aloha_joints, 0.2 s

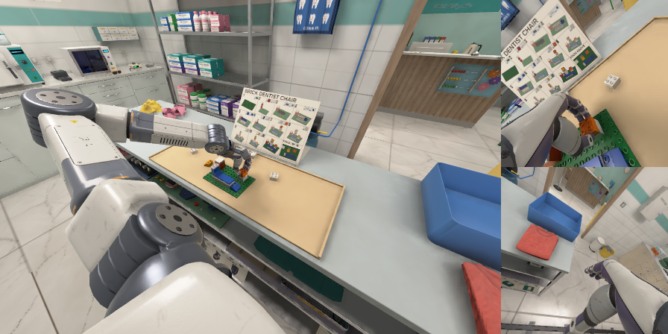R joints -50 79 98 115 94 -100 15, 350 -486 308, 0 0 -100, 100 0 0, 96, tips 15 -12 123, 21 106 124, 4 106 125, -13 107 122, -28 104 102. L joints 41 109 -60 121 64 -38 49, 411 512 59, 0 1 -100, -96 -27 -1, 25, tips 15 -27 124, 24 -67 125, 7 -67 125, -10 -43 56, -22 -42 51. Torso joints 656. Base. Head 52 39. Camera 103 67 518, 48 61 -63, 78 -62 0
[0.712, 1.910, -1.055, 2.106, 1.112, -0.664, 0.857, 0.26, 0.015, -0.027, 0.124, 0.024, -0.067, 0.125, 0.007, -0.067, 0.125, -0.010, -0.043, 0.056, -0.022, -0.042, 0.051, -0.875, 1.383, 1.715, 2.013, 1.647, -1.748, 0.260, 1.00, 0.015, -0.012, 0.123, 0.021, 0.106, 0.124, 0.004, 0.106, 0.125, -0.013, 0.107, 0.122, -0.028, 0.104, 0.102, 0.656, 0.000, 0.000, 0.000, 0.901, 0.682]

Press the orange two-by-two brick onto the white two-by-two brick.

[0.709, 1.905, -1.069, 2.101, 1.096, -0.651, 0.866, 0.11, 0.018, -0.059, 0.110, 0.021, -0.049, 0.119, 0.005, -0.050, 0.118, -0.011, -0.043, 0.056, -0.022, -0.042, 0.051, -0.876, 1.385, 1.715, 2.013, 1.646, -1.748, 0.262, 1.00, 0.015, -0.012, 0.123, 0.021, 0.106, 0.124, 0.004, 0.106, 0.125, -0.013, 0.107, 0.122, -0.028, 0.104, 0.102, 0.655, 0.000, 0.000, 0.000, 0.901, 0.682]
